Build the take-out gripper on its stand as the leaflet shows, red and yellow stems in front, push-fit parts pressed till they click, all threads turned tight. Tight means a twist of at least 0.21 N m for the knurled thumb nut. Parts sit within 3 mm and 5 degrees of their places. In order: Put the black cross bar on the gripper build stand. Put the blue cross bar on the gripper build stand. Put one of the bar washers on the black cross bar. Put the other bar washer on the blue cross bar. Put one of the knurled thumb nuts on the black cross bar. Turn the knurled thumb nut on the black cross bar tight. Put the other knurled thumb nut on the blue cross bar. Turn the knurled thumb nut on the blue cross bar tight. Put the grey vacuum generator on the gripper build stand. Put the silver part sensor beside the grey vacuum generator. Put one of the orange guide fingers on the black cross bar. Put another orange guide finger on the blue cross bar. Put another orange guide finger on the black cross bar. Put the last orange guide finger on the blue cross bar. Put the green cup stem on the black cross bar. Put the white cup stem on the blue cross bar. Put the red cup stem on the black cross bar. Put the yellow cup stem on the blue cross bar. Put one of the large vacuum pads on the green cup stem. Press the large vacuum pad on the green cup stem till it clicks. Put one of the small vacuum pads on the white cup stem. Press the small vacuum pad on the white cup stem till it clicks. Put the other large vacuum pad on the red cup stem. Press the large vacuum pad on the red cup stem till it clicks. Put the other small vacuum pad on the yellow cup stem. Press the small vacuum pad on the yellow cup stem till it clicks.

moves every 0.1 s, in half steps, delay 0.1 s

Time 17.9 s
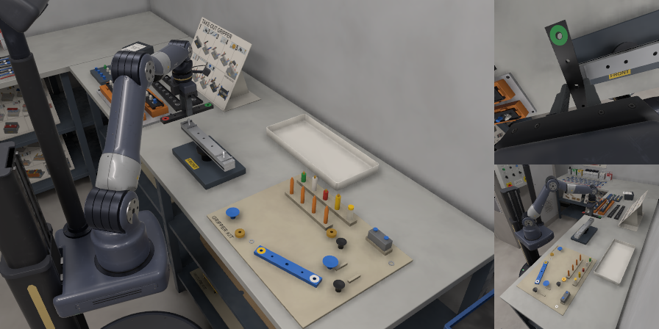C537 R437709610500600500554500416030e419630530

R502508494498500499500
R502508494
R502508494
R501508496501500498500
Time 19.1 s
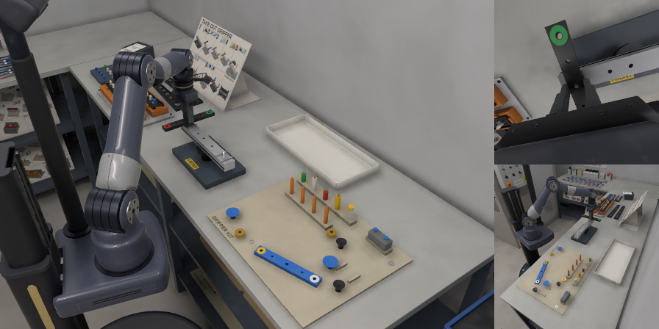C537 R438716609501600500554499416030e419632531

R501510498
R501508498
R500508496
R500508496
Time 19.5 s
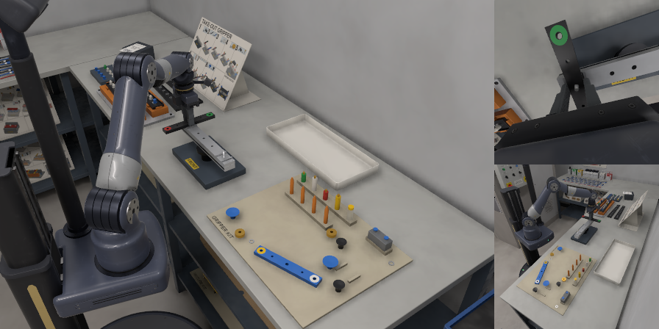C537 R438719609501600500554499416030e420632532

R501508498
R501514498
R501498498
hold
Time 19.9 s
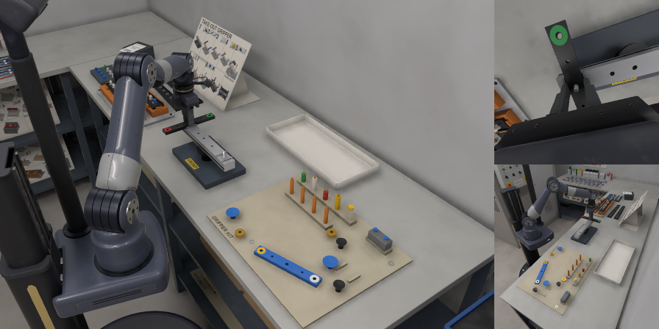C537 R438719609501600500554499416030e420632532

hold
hold
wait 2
R499498497500500500515
hold
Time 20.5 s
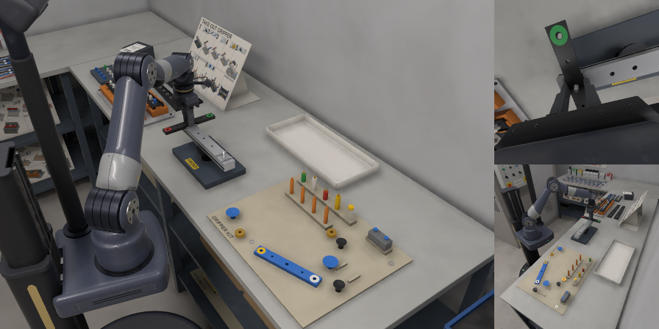C537 R438719609501600500554499416030e420632532

hold
hold
R501494498
R501484498
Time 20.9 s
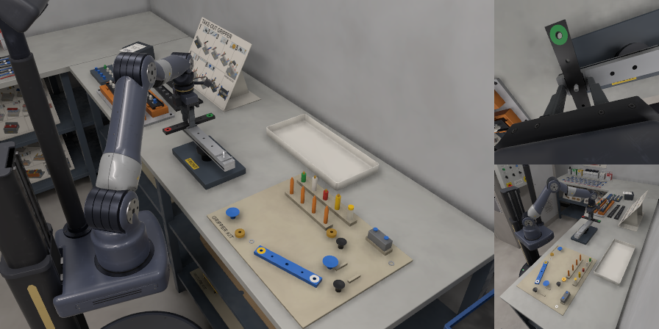C537 R438719609501600500554499416045e420632532

R502466494
R505442487500502500500
R513430473500504500500
R527432448500510500500
